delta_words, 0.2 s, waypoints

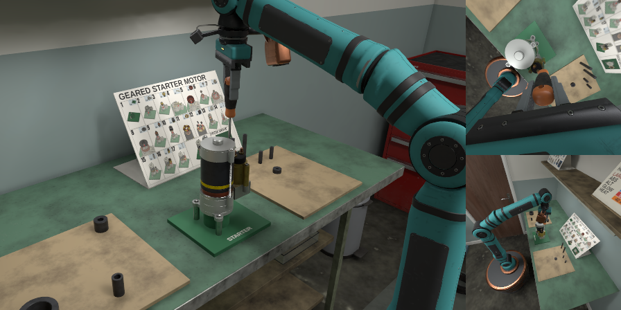R 6 310 992, 0 100 0, -36 0 93, 31. Base. Camera 654, 2 44 90, 100 -4 0

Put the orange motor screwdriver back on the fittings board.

R right 2 down 1 away 2 ccw 1 close 10 B500500500
